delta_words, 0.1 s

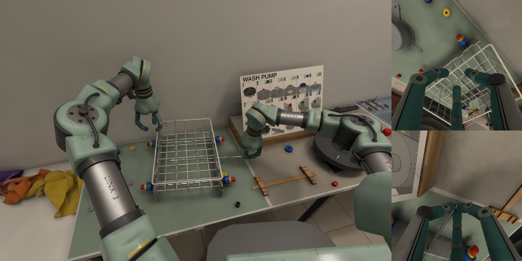R 221 664 525, 0 100 0, 9 0 -100, 4, tips 0 -12 145, 7 5 144, -7 5 144. L -187 502 556, 1 100 0, 9 0 100, 36, tips 0 26 147, 22 -13 146, -23 -13 146. Base. Camera 1571, -1 69 72, 100 2 0

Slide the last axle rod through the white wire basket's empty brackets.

R left 21 down 1 near 2 tipaway 0 close 3t500505498i495497497m504496498 L right 0 open 1t500501500i500500500m500500500 B500500500
